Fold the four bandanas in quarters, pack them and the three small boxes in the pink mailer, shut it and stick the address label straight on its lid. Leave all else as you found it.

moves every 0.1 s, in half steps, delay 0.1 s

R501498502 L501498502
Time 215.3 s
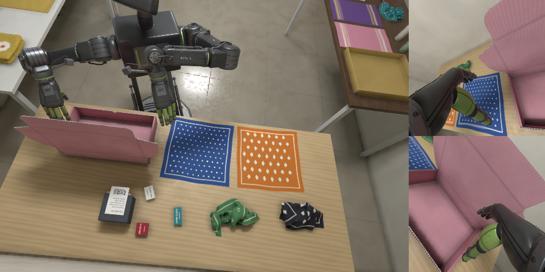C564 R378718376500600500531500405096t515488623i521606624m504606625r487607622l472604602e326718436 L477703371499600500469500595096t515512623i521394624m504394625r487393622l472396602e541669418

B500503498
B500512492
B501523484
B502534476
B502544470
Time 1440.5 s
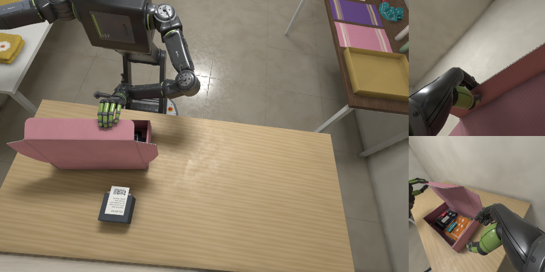C564 R323707362572564527535500406055t515512624i521582625m504582625r488583622l472585609e296677443 L429693346499509400501600509000t515460624i522447625m504448626r488447622l472444609e503690398

L501520497
L501520497
L501520497i500509496m502508496r500507496l501500500
L501520497
L501520497e498524505
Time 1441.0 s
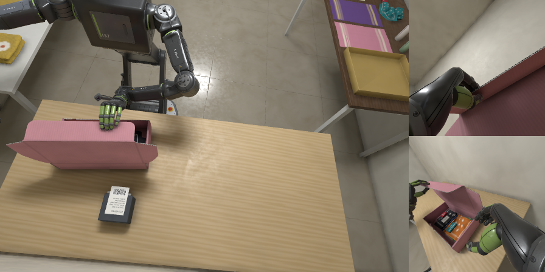C564 R323707362572564527535500406055t515512624i521582625m504582625r488583622l472585609e296677443 L429696345499509400501600509000t515460624i520448624m504448625r488448621l473446609e502692398

L501520497e499528507
L501518497e499526507
L499516498503500501500e497516504
L499514498
hold
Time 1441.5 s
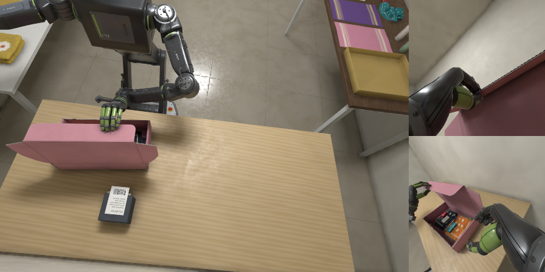C564 R323707362572564527535500406055t515512624i521582625m504582625r488583622l472585609e296677443 L429699345499509400500600509000t515461624i520448624m504448625r487448621l473445609e503697400

hold
hold
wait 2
L500510500
L499512498503500501500
L500514496501500502500
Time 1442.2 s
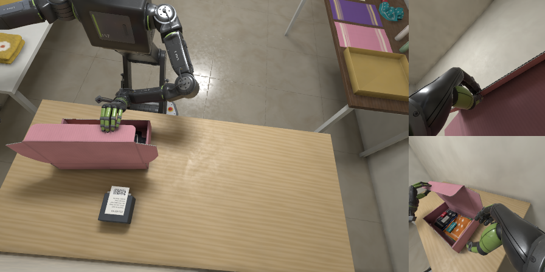C564 R323707362572564527535500406055t515512624i521582625m504582625r488583622l472585609e296677443 L429699345499508400500600508000t515461624i520448624m504447625r487448621l473445609e502697400

L500514496
L500516496
L499518494503502501500
L499520494t504482493i500507498m500510496r502505497
L499520494
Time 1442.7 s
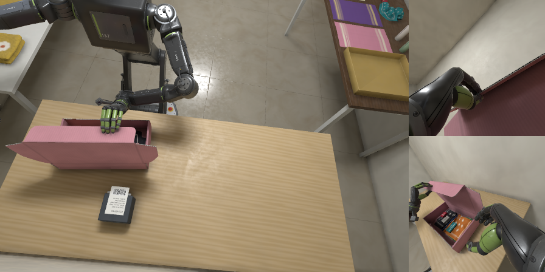C564 R323707362572564527535500406055t515512624i521582625m504582625r488583622l472585609e296677443 L429701344499506400500600506000t515461624i520447624m504446626r487448621l473445609e502698400

L501522493
L501522493i499510496m501511495r500504498
L502522495
L502522495507500501500
Lt503484494
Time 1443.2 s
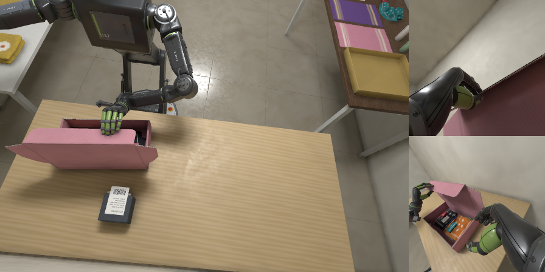C564 R323707362572564527535500406055t515512624i521582625m504582625r488583622l472585609e296677443 L429702343499505400500600505001t516460624i520446625m503444627r487446621l473445609e501699400

L503520496
hold
hold
hold
L503512501510500501500
L503508505512502500500
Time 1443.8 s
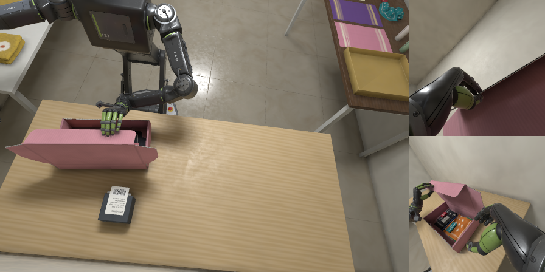C564 R323707362572564527535500406055t515512624i521582625m504582625r488583622l472585609e296677443 L429702343499506400500600506001t516460624i520445625m503443627r487446621l473445609e502699400

L504506507513502499500t502485495m502516492r501506497
L504504507
L504506503510500501500
L503508501
hold
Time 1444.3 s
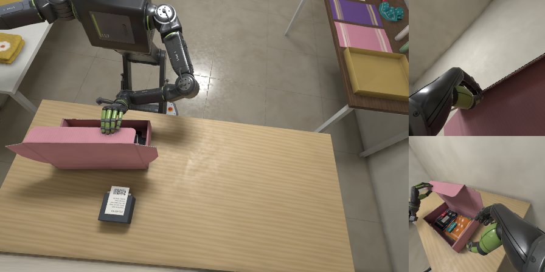C564 R323707362572564527535500406055t515512624i521582625m504582625r488583622l472585609e296677443 L429701344498510400500600510000t516460624i520446625m503444627r488446621l473445609e503698400

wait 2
L503510501507500501500t500492497i500506498m501508496r500502499
L503508501509498500500t501500500i500501500m500501500r500501500
L503508501509498500500t500502500i500498500m500498500r500498500l500498500
L504506500510498501500t500504500i500496500m500496500r500496500l500495500e498492497
L504502500t499511500i500491499m500492500r500490500l499489500
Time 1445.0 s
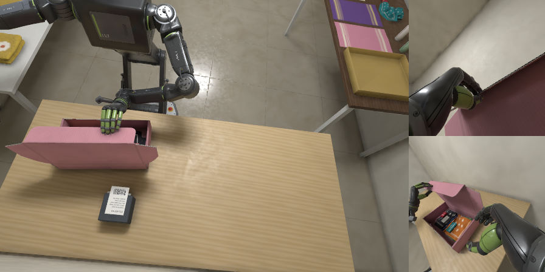C564 R323707362572564527535500406055t515512624i521582625m504582625r488583622l472585609e296677443 L429701344498512401500599512004t516462624i520443626m503442627r487444622l473445609e503698400

L503500501507498501500t499520501i500480499m500482498r499477500l498482501
Lt499517500i500480498m501482497r500479499l499486501
Li501484498m502486496r501484498l500488500
Li501493499m502492497r501497500l501494499
Li501502501m500501500r500503501l501496499
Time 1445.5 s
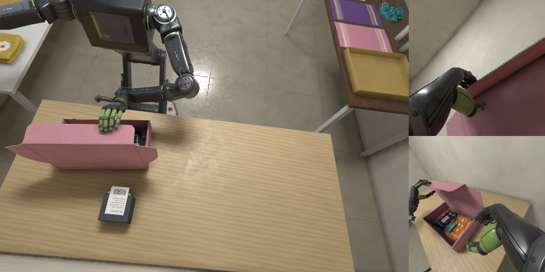C564 R323707362572564527535500406055t515512624i521582625m504582625r488583622l472585609e296677444 L429702344499517401500599517048t515481624i521418624m504419624r488418620l472422609e503697400

Li500506501m499505501r500505501l501498500
Li500506501m499506502
Li500505500m500505501r500504500l500501500
Li500505500r500504500
Lm500504500
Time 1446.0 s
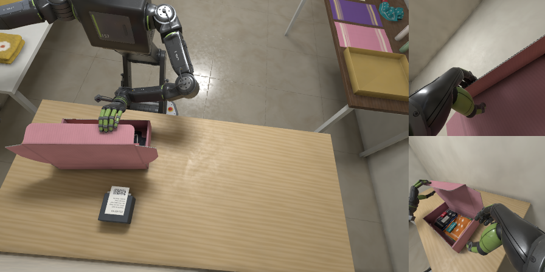C564 R323707362572564527535500406055t515512624i521582625m504582625r488583622l472585609e296677444 L429701344499517401500599517046t515482624i521421625m504421626r488422622l473419609e503697400

Lm500504500r500503500
Li500504500l500501500
hold
Lm500503499
Li500503500
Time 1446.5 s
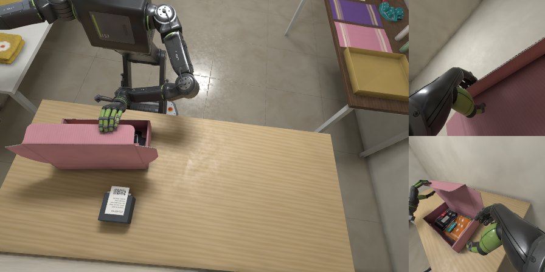C564 R323707362572564527535500406055t515512624i521582625m504582625r488583622l472585609e296677444 L429701344499517401500599517044t515482624i521424625m504424626r487424622l473421609e503697400

R503496498t500506500i500495500m500495500r500495500l500494500 L503494505504500500500t500499500i500502500l499507500
R504494491498504501500 L505478518511500499500t501493499i500505499m500503499
R506490483499508503500t500506500i500495500m500495500r500495500l500494500 L508464530516500500500t501485498i500508499m500505499r500502499l500505500
R507486480499508503500t500504500i500495500m500495500r500495500l500496500 L512458542522502499500t501481496i499510498m500506499r500503499
R508486477499508503500t500501500i500499500m500500501 L516458549529504498500t499504501i500499500m500500501r500501500l500497500e527466503
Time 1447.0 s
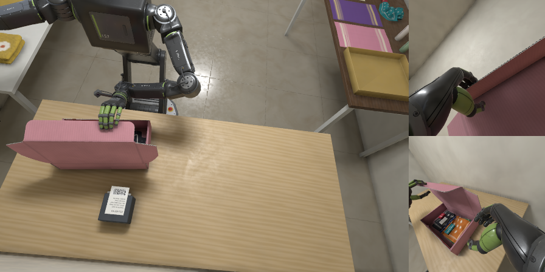C564 R323706358572565524532500405044t515518624i521577625m504577625r488578622l472578609e297677442 L430697349499526404500596526029t516473623i521429625m504428625r487426621l472428609e507693400

R507486480499508503500t500506500i500496500m500499500 L523464549530506500500e532466508
R505486481499508503500t500501500i500499500 L527470544530506500500i500494502l500497500e536470512
R504486482499508503500t500508499i500495499m500496499 L529478532530506500500i500498501m500499500e538472515
R504486482498506501500t500499500i501500500m500498500 L531486519529508502500e544472521
R505488481498506501500i500501500 L540490505527508508500
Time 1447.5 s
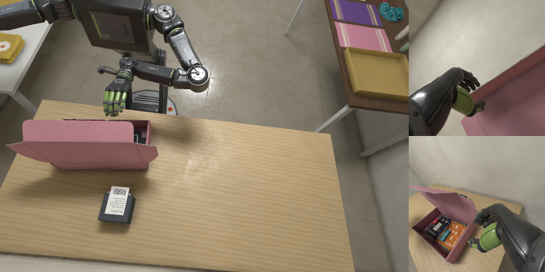C564 R324703352572567519525500403034t515523624i521572625m504574625r488574622l472576609e298675439 L436690360494552415503585552038t515479624i521426626m504427625r487426621l473424609e517685404

R508488482501506502500 L551492497525508516500
R506486483501506502500 L562492493524506519500
R507486484499504503500 L573494491524506519500
R506484483498506501500 L580494488524508519500
R506486483498506501500 L582496487524508519500e574474596
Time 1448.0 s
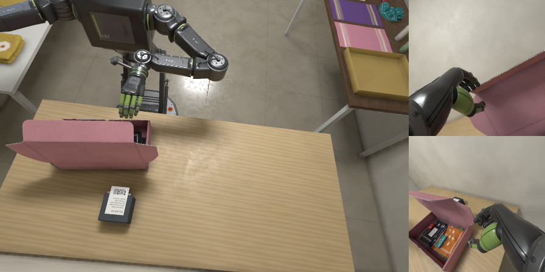C564 R325700346572568515520501402038t515521624i521573625m504574625r488574622l472576609e300674436 L451689358479569431496570571038t515480624i521426626m504427625r487426621l473424609e539680423

R508488482499506503500 L582496487526508518500
R508490482 L579496486526508518500
R506490483501506502500 L575496483524506519500
R506490483498506501500 L566496484524506519500
R506490483498506501500 L555498483524508519500
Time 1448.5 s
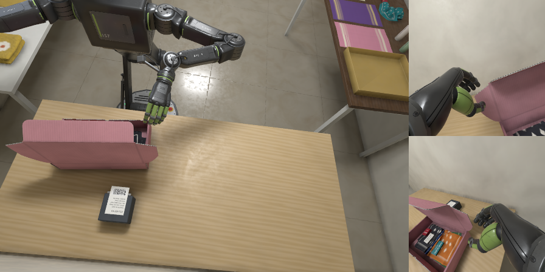C564 R327697341572568512516501401038t515521624i521573625m504574625r488574622l472576609e303672433 L470689355464578448492553585038t515480624i521426626m504427625r487426621l473424609e550676441

R506492483499506503500 L547498481523508517500
R509492483499506503500 L541500475523506517500
R509492483 L537502468524506519500
R508494482500506500500 L536506462524508519500
R508494482498506501500 L532508459526508518500
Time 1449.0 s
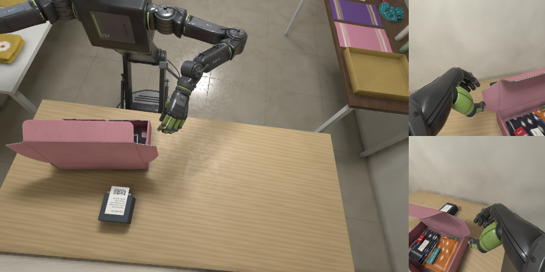C564 R329696335572569508510500401038t515521624i521573625m504574625r488574622l472576609e306671429 L483690348446579472491528596038t515480624i521426626m504427625r487426621l473424609e551674445

R510494485499506503500 L527510458526506518500
R513494486499506503500 L521512456523506517500
R516494484498506501500 L516514459523508517500
R521500484500504500500 L503518464520506516500
R529512486 L482528471512504509500
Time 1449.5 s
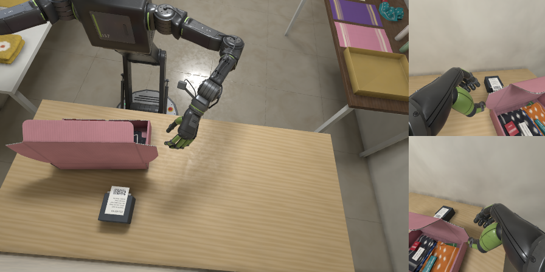C564 R332695330571570503505500400038t515521624i521573625m504574625r488574622l472576609e308670426 L489693336432573494496504600038t515480624i521426626m504427625r487426621l473424609e545676432

R533520489500502500500 L467532477505502504500e482502467
R532522491498502501500e506506494 L464530485e484502479
R524518498e503500494 L471520493
R513506502 L482510501
hold
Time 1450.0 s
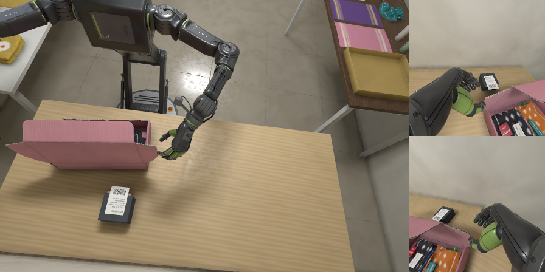C564 R340700327571571503504500400038t515521624i521573625m504574625r488574622l472576609e308671426 L481701331429571498497500600038t515480624i521426626m504427625r487426621l473424609e542677427

hold
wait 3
R499498503
L497498504
R499498503
hold
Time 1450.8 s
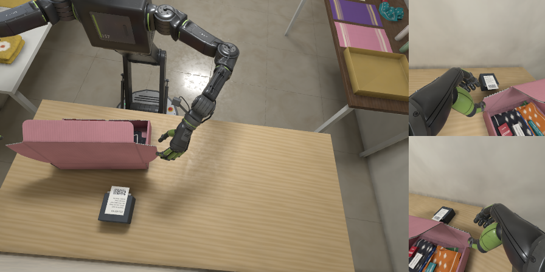C564 R340700327571571502504500400038t515521624i521573625m504574625r488574622l472576609e309671426 L481701331429571498497500600038t515480624i521426626m504427625r487426621l473424609e542677427

hold
R507504505t500503500i500497500m500497500r500496500l500495500 L496504505t500496500i500505500m500504500r500503500l500504500
R514510508498500501500t500504500i500496500m500495500r500495500l500494500 L488510507497500499500t500495500i500506500m500505500r500505500l500506500
R519516510496500500500t500504500i500496500m500495500r500495500 L481516511t500495500m500505500r500505500
R524520510t500501500i500499500m500499500r500497500 L478520510496500500500t501496499i500503499m500501499
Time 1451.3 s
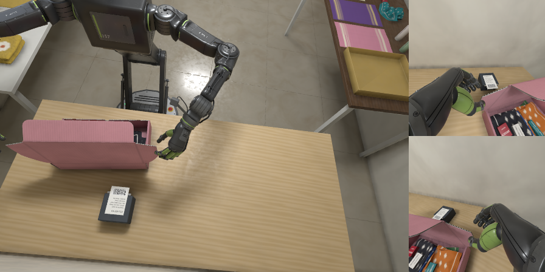C564 R342703328570571501504498400030t515524624i521570625m504569625r488570622l472571609e307673427 L479703332429571497497501600029t515475624i521432626m504431625r487431621l473430609e542678428

R525522509496500500500t500504500i500498500m500499500 L475522509496500500500t501491498i500506498m500502499
R526522506496498500500t500502500i500498500m500499500 L474522507496500500500t500498500i500502500m500501500
R525522504t500506499i500497500m500498500 L475522505t500495499i500503499m500502500
R524522503t500499500i500501500m501500500 L476524502t501492498i500504499m500503499
R520518503t500506499i500498500m500498500 L479518500t500504501i500497500m500500501
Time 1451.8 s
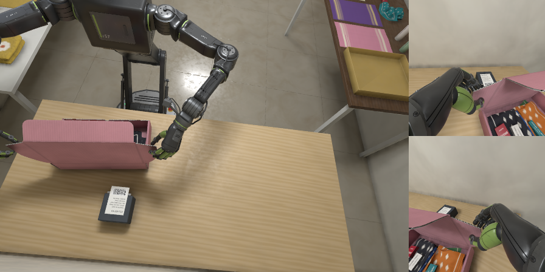C564 R349709329571571500504496400024t515528624i521567625m504568625r488568622l472570609e306675428 L473710333429571495497504600019t515469623i521436624m504433625r488432621l473430609e542680427

R514512501t500498501i500500501m500499500 L487510501m500499501
R508504502i500499500 L492504502t499508502m500498501
Rm500501500 Li500499501
hold
hold
Rt500506500i500496500m500495500r500495500l501495500 Lt500495500i500505500m500505500r500505500l500505500
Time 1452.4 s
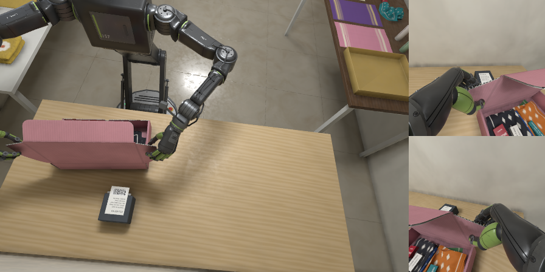C564 R351712328571571500504496400026t515527625i521567625m504568625r488568622l472570609e306677428 L470712333429571495497504600026t515474624i521433626m504433625r488432621l473430609e541681426

R499498503m500495500 Li500506500
Rt500506500i500496500m500495500r500495500l500495500 Lt500495500i500506500m500505500r500505500l500505500
Rt500505500i500495500m500495500r500495500l500495500 Lt500496500i500506500m500506500r500505500l500504500
Rt500505500m500495500r500495500 Lt500496500i500506500m500505500r500505500l500504500
Rt500505500i500495500m500495500r500495500l500495500 Lt500496500i500506500m500506500r500505500l500504500
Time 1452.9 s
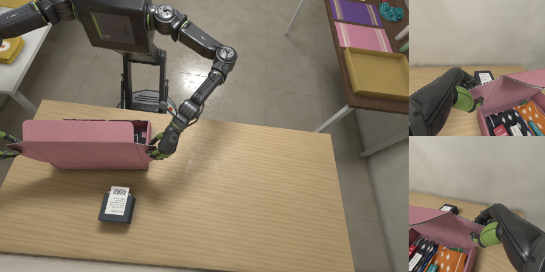C564 R351712328571571500504496400011t516534625i521561625m504561625r488561622l472563609e306677428 L470712333429571495497504600012t515468624i521441626m504440626r487439622l473437609e541681426

Rt499505500i500495500m500495500r500495500l500495500 Lt500496500i500506500m500506500r500505500l500504500
Rt499505500i500495500m500495500r500495500 Lt500495500i500504500m500506500r500505500l500504500
Rt500506500i500495500m500495500r500495500l500495500 Lt500495500i500501499m500505499r500505500l500504500
Rt500500499i500495500m500497500r500495500l500495500 Lt500495500m500502499r500505500l500504500
Rt501510496i500496498m500498498r500498499l500494500 Lt500495498i500505498m500502498r500507500l500509500
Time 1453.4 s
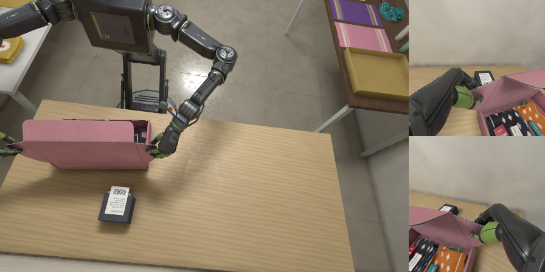C564 R351711328571571500504496400000t515539626i521554626m504554626r488554622l472555609e306677428 L470712333429571495497504600001t515462625i521446625m504447626r487447622l473444609e541681426

Rt502520492i499493496m500496497r500497499 Lt501487495i499510497m500505498r500505499
Rt503527489i499491495m500495497r500497499 Lt502479491i499514496m501507497r501504498
Rr500497499 Lt503477490i499513495r501504498
Rt502523490i500489495r501496498 Li499513495
Rm501494497r501495498 Lt502477490r501503499
